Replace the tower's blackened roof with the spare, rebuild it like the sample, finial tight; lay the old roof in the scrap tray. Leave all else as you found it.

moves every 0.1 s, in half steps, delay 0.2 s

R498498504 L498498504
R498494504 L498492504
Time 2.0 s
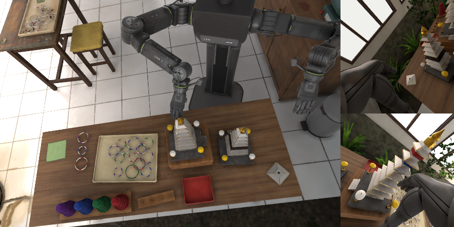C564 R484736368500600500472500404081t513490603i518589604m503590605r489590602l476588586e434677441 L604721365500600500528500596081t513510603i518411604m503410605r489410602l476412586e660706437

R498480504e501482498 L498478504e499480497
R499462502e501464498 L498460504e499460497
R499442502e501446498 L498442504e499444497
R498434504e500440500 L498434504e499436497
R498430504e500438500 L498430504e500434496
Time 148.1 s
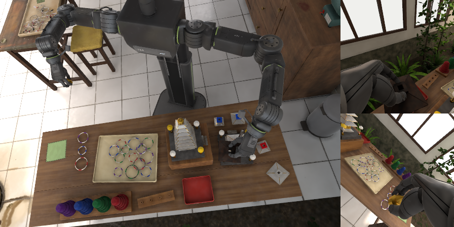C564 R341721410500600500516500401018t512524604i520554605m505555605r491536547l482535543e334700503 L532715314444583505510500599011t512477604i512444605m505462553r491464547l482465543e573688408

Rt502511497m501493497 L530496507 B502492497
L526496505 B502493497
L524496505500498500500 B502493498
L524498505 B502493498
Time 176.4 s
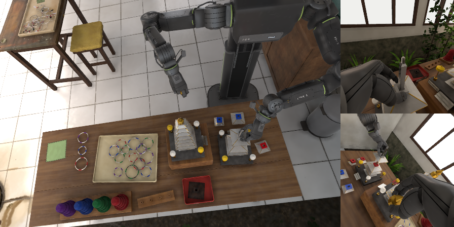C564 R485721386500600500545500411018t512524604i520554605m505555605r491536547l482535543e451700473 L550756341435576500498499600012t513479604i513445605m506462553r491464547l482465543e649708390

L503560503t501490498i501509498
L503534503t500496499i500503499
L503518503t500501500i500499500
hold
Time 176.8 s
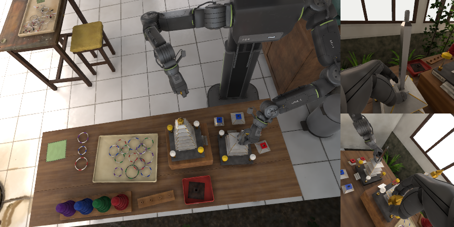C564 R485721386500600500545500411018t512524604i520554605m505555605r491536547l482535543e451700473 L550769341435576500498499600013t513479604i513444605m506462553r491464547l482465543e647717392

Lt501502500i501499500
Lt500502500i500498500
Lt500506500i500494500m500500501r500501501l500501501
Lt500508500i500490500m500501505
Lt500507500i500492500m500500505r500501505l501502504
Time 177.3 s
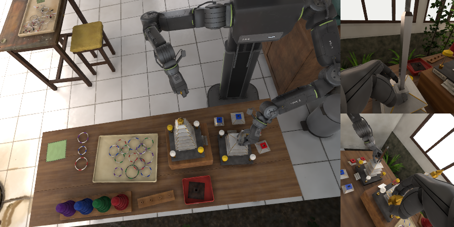C564 R485721386500600500545500411018t512524604i520554605m505555605r491536547l482535543e451700473 L550771341435576499498499600016t513481604i513443605m506462553r491464547l482465543e646719393

Lm500500505r500501504l500501503
Lm500500505l501501505
L512488503r501502503
Rt502513496 L528472502l501500503
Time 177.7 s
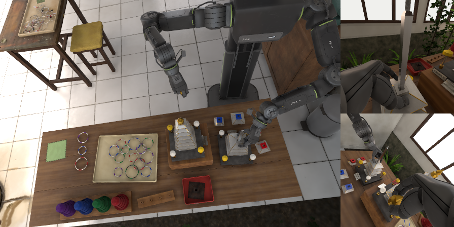C564 R485721386500600500545500411018t512524604i520554605m505555605r491536547l482535543e451700473 L550771341435576499498499600028t513489604i513433605m506463558r491466551l482467546e646719393

L552464511r500500502
L578470527l500500501
L591490551r500499501e591492531
L594514578498500499500m500500501e595508546
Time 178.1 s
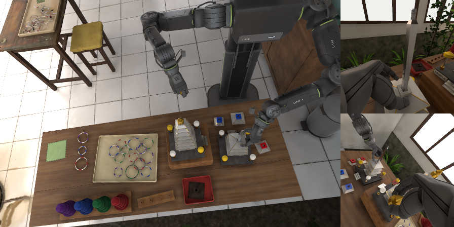C564 R485722386500600500545500411018t513524604i520554605m505555605r491536547l482535543e451700473 L553768341435576499497499600029t513489604i513433605m506463562r492467554l482467549e650717393

L581534601r500500501
L567546617
L550554626501500498500
L537558629e548552568
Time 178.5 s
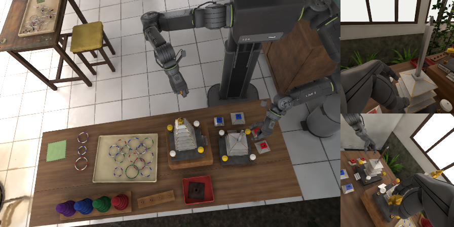C564 R486721386500600500545500411018t513524604i520554605m505555605r491536547l482535543e451700473 L568768350435576498497500600029t513489604i513433605m506463562r492466555l482467550e665717399

L522566629e532556565
L509574625500500500500e514562559
L490582612e494568552
L472586590
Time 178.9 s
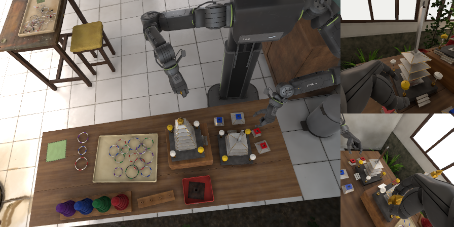C564 R485721386500600500545500411018t513524604i520554605m505555605r491536547l482535543e451700473 L575777370436577498497500600029t513489604i513433605m506463563r492467555l482467550e674726410

L464578565500500500500
L465562539
L476540520
L486520507
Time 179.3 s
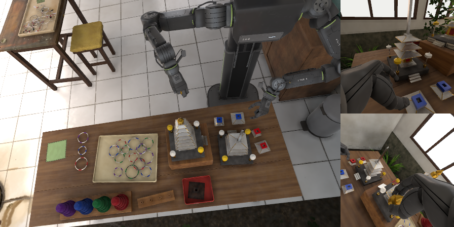C564 R486721386500600500545500411018t513524604i520554605m505555605r491536547l482535543e450700472 L573789384436576498497500600029t513489604i513433605m506463563r492467555l482467550e672737418

hold
hold
Rt500512497
hold
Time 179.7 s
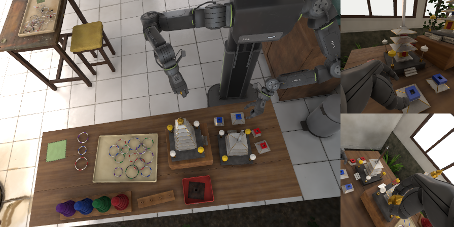C564 R485721386500600500545500411018t513524604i520554605m505555605r491536547l482535543e450700472 L569796388436577498497500600029t513489604i513433605m506463563r492467555l482467550e668741419

L499502502t500498500i500502500
L484520501t500495500i500505500m500500499
L464542501500498500500t500498500i500501500m499500500e455526497
L453556501
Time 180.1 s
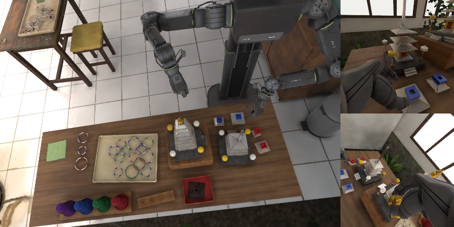C564 R485721386500600500545500411018t512524604i520554605m505555605r491536547l482535543e450700472 L569796388436577498497500600029t513489604i513433605m506463563r492467555l482467550e668741419

L454554499t500498500i500503500
L470538499t500493500i500505500
L484522501t500496500
L495508502t500496500i500505500
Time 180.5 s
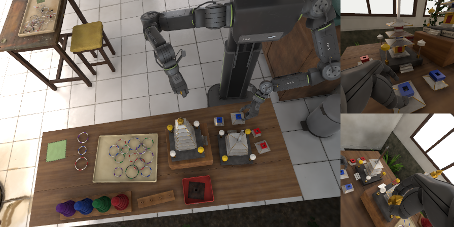C564 R485721386500600500545500411018t512524604i520554605m505555605r491536547l482535543e450700473 L563802388436577498496500600025t513487604i513435605m505463562r492467555l482467550e660746419

Lt500496500i500505500
Li500505500
Lt500499500i500502500
Lt500494498i501507498m501500499r500499499l500500499
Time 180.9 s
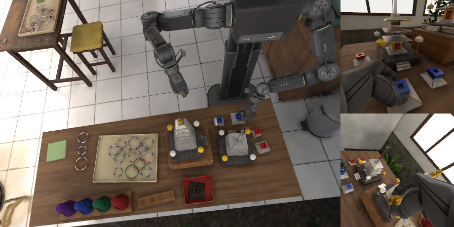C564 R485721386500600500545500411018t512524604i520554605m505555605r491536547l482535543e450700472 L560806388436577498496500600017t513482605i513440605m505463562r492467555l482467550e658747420

Lt500488497i501512497m501500497r500500498l500500498
L502486501t501486496i502513496r500500497l501500498
L501462498t501486497i501513497m500500497l501500498
L501428494m500500497r500500498l501500498e514472474
L499398484r500500498l500500498e518460460
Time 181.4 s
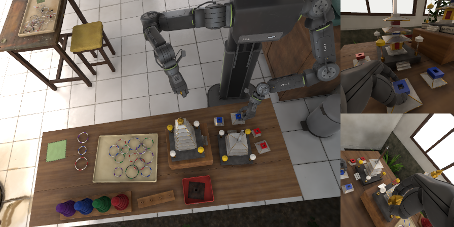C564 R485722386500600500545500411018t512524604i520554605m505555605r491536547l482535543e450700472 L560806388436577498496500600015t513480604i513442605m506463560r492466553l482467548e657747420

L497378477i502514496m500500497r500500498l500500498e516450450
L496368470e513444447
L494364466m500500498r500500498l500499498e507440446
L493364464m500500498e504436444
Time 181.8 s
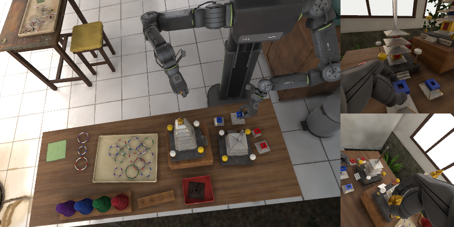C564 R485722386500600500545500411018t512524604i520554605m505555605r491536547l482535543e450700472 L560793385436577497496500600014t513480604i512442605m506463557r492467551l482467546e660742415

L493364462e501434445
L492364459m500499498r500499499l500499499e496430446
L492366455e493428448
L490368449e490424449
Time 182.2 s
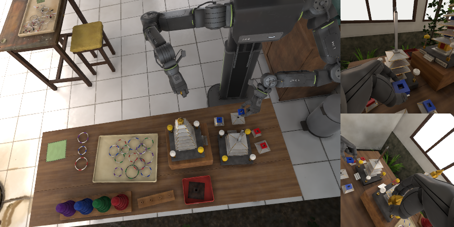C564 R485722386500600500545500411018t512524604i520554605m505555605r491536547l482535543e450700473 L558771379436577498496500600015t513480604i513443605m506463554r492467549l482466544e661732406

L490370445e489422453
L489372442500502500500r499499499e487420457
L488374435e485420460
L489380429e481422465
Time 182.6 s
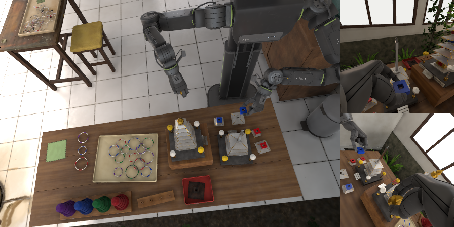C564 R485721386500600500545500411018t512524604i520554605m505555605r491536547l482535543e450700473 L557753372436577498496500600015t513480604i513443605m506462553r492466548l482465543e659720398

L487390419e475428469
L484406407497500501500e469438472
L483438404e466454478
Rt502513496i499495499 L484478407
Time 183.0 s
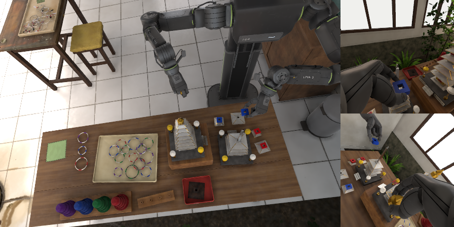C564 R485721386500600500545500411018t512524604i520554605m505555605r491536547l482535543e450700473 L554731360436577498497499600015t513480604i513443605m506462553r491465547l482465543e656708392

L489514424499500502500
L494536451
L498538475
L502526492
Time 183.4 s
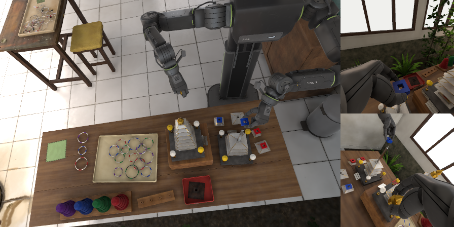C564 R485721386500600500545500411018t513524604i520554605m505555605r491536547l482535543e451700473 L551724346436577498497500600015t513480604i513443605m506462553r491465547l482465543e651702389

hold
hold
hold
hold
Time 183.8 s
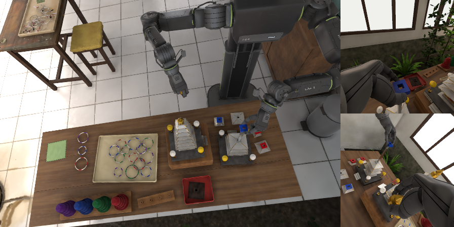C564 R485721386500600500545500411018t513525604i520555605m505555605r491536547l482535543e451700473 L550729341436577498497500600015t513480604i513443605m506462553r491465547l482465543e650705389

hold
Rt500512496 L504504502502498501500
L504512502504498502500
L504522502
L502530501502498501500
L502536501
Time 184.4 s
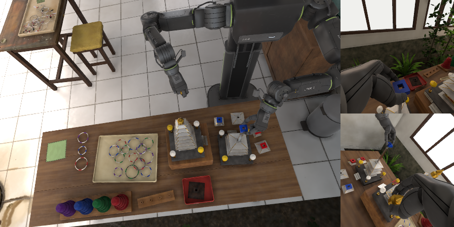C564 R485721386500600500545500411018t513525604i520555605m505555605r491536547l482535543e451700473 L550730341436576498496499600015t513480604i513443605m506462553r491465547l482465543e650706389

L502544501
L503562503e498530508
L503580503e497540512
L503600503e495550515
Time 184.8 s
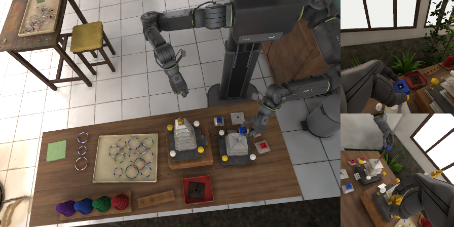C564 R485721386500600500545500411018t513525604i520554605m505555605r491536547l482535543e451700473 L550736341435576499496498600015t513480604i513443605m506462553r491465547l482465543e649709390

L504608502e492554518
L503614503e488558521
L503610503e485556522
L503592503e485548519
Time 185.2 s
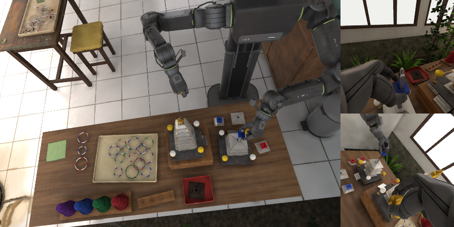C564 R485721386500600500545500411018t513525604i520554605m505555605r491536547l482535543e450700473 L550750341435576499496498600015t513480604i513443605m506462553r491465547l482465543e649716392

L503566503t501489498i501510498r500499499e487534514
L503538503t500496499i500503499r500499500
L503520503t500501500i500499500r500501500
Lr500501500
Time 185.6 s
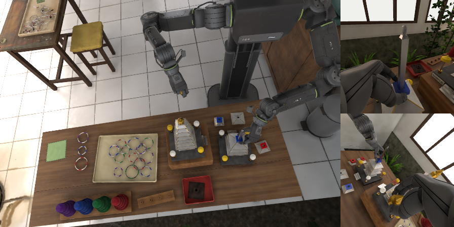C564 R485721386500600500545500411018t513525604i520554605m505555605r491536547l482535543e450700473 L550766341435576499496498600015t513480604i513443605m506462553r491465547l482465543e647724395

Lt500502500i500499500
Lt500502500i500498500
Lt500506500i500494500m500500501r500500501l500500501
Lt500507500i500492500m500501505r500500503l500501503
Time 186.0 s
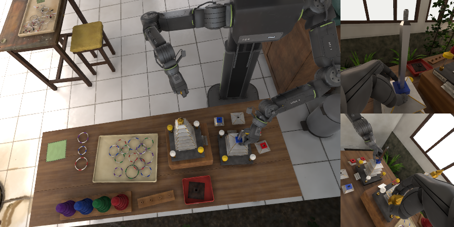C564 R485721386500600500545500411018t513525604i520554605m505555605r491536547l482535543e450700473 L550769341435576498496498600018t512482604i512440605m506462553r491465547l482465543e646725396

Li500494500m500502506r500501503
Lm500501506r500501505l501502503
Lt500501500m500500505l501501503
L512486503r500500503l501501502
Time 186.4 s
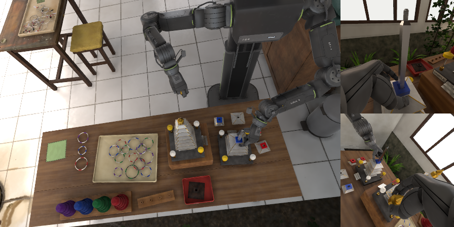C564 R485721386500600500545500411018t513525604i520554605m505555605r491536547l482535543e450700473 L550769341435576498496498600028t512489605i512433605m506464558r492466550l482466546e646725396

L529468504r500500502
L551450519r500500502l500500501
L571444542l500500501
L579458572l500500501e594484530
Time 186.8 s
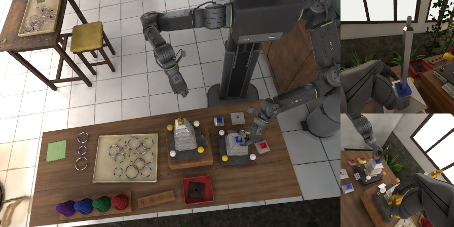C564 R485722386500600500545500411018t513525604i520554605m505555605r491536547l482535543e450700473 L552766341435576498495498600029t512489605i512432605m506463562r492467554l482468549e648725396

L577486600l500500501e594502545
L566518619500500500500e583520558
L554546626e568540567
L539566626e551550570
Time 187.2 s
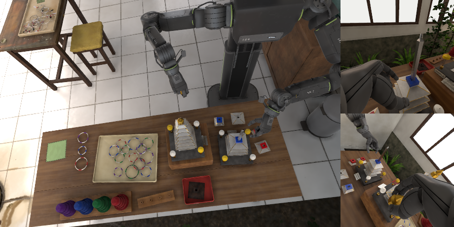C564 R486721386500600500545500411018t513525604i520554605m505555605r491536547l482535543e450700473 L563760349435576498495499600029t512489605i512432605m506463562r492466555l482468550e662722400

L530584622498500499500e537558572
L521596613
L513606605
L504612592
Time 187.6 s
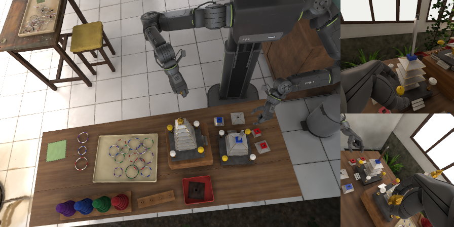C564 R485721386500600500545500411018t513525604i520554605m505555605r491536547l482535543e450700473 L571771371436577497495500600029t512489605i512432605m506463562r492466555l482467550e671729410

L493618578e481564560
L483606556e471556544
L477586536e466544526
L481556518
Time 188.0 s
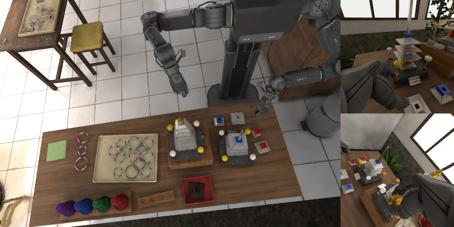C564 R485721386500600500545500411018t513525604i520554605m505555605r491536547l482535543e450700473 L572787384436577497495500600029t512489605i512432605m506463562r492466555l482467550e672740422

Rt500511497i498494498 L488530508
hold
hold
hold
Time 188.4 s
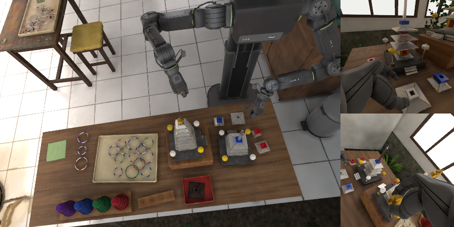C564 R485722386500600500545500411018t512524604i519554605m505555605r491536547l482535543e450700472 L568798388436577497495500600029t512489605i512432605m506463562r492466555l482467550e668746425

hold
L485520500t500497500i500503500
L465542499498502499500
L454556499t501492499i501508499m500500499r500500499l500500499
L454554499t500496500i500504500m500500501r500499500l501500500
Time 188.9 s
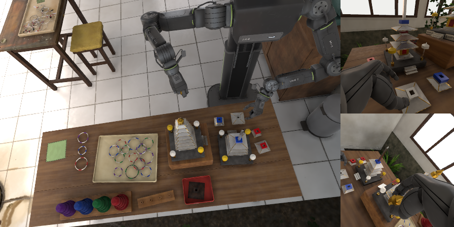C564 R485721386500600500545500411018t512524604i519554605m505555605r491536547l482535543e450700472 L568799388436577497495500600029t512489605i512433605m506463562r492466555l482467550e667746425

L470538499t500492500i500508500r500500501
L485522500t500492500i500504500r500500501
Lt500496500i500505500
L499502502t500501500
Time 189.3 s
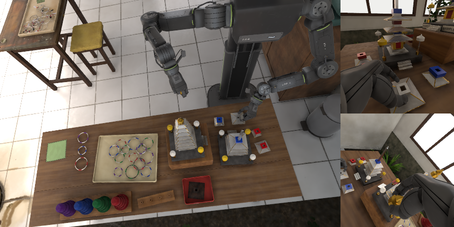C564 R485722386500600500545500411018t512524604i519554605m505555605r491536547l482535543e450700472 L561808387436577497496500600018t513482604i513440605m506464562r492466555l482467550e658752426

Lt500497499i501505499m500500499r500500499
Lt501491498i502510498m500500497r500500497l500500498
Lt501486497i502512497
Lt501487497m500500497
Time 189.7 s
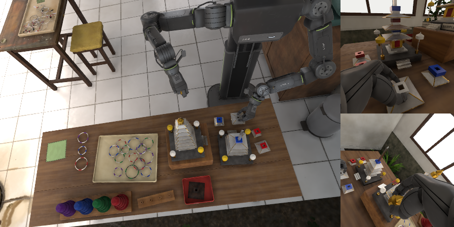C564 R486721386500600500545500411018t512524604i519554605m505555605r491536547l482535543e450700472 L560809387436577497496501600014t513480604i513443605m506464563r492466556l483467550e657752427

Lt501486496i501513496m500500497r500500498l501500498
Lr500500498
Lm500500497r500500498l501500498
Lt501487497r500500498l500500498
L502486501e505490489
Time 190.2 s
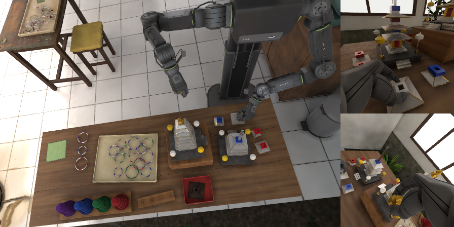C564 R485721386500600500545500411018t512524604i519554605m505555605r491536547l482535543e450700472 L560809387436577497496501600011t513478604i513444605m506463558r492466552l483467547e657752427

L503462499m500500498r500500498l500500498e511484481
L501426494e518472471
L499394484e521464459
L497372477m500499498r500499499l500499499e518456451
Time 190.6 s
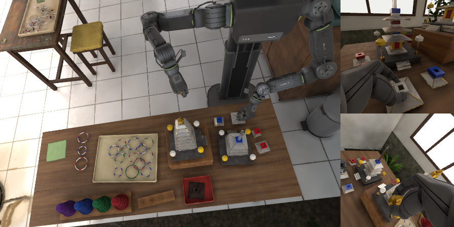C564 R485721386500600500545500411018t512524604i519554605m505555605r491536547l482535543e450700472 L560806387436577497496500600012t513478604i512444605m506463555r492467550l482467544e658751426

L495362472e515452443
L494358466e510448441
L493360464e504446438
L492360459500502500500r499499499l500499500e500442438
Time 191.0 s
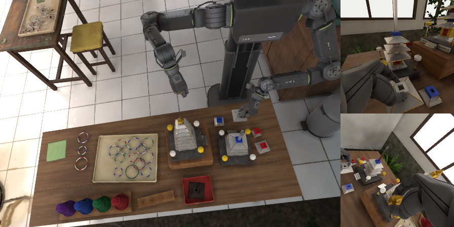C564 R485722386500600500545500411018t512524604i519554605m505555605r491536547l482535543e450700473 L559786383436577497495500600012t513478604i512444605m506462553r492466548l482466543e661745419

L493360457e495438438
L492360455e491434439
L491362452e488430440
L491364447e483428441
